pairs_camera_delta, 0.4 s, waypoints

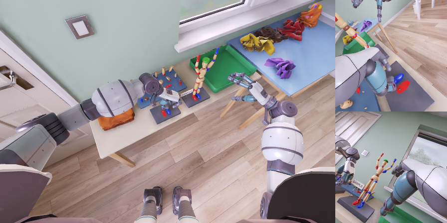R 358 -125 752, -66 -26 71, -38 -70 -60, 119, tips 21 -14 152, 30 130 154, 6 130 154. L 18 -26 864, -4 51 86, -97 18 -15, 7, tips 24 -39 133, 26 -78 135, 9 -54 93. Base. Camera 1506, 0 -48 -88

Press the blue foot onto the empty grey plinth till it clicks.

R: position x=+0 y=+0 z=+1 thumb thumb_x=+0 thumb_y=+0 thumb_z=+0 index index_x=+0 index_y=+0 index_z=+0 middle middle_x=+0 middle_y=+0 middle_z=+0 | L: position x=+0 y=+7 z=+11 rotation rx=-0.1 ry=+0.0 rz=+0.0 grip=+1 thumb thumb_x=+0 thumb_y=+2 thumb_z=+1 index index_x=-1 index_y=+0 index_z=+0 middle middle_x=+0 middle_y=+0 middle_z=+0 | base forward=+0 left=+0 turn_left=+0.0
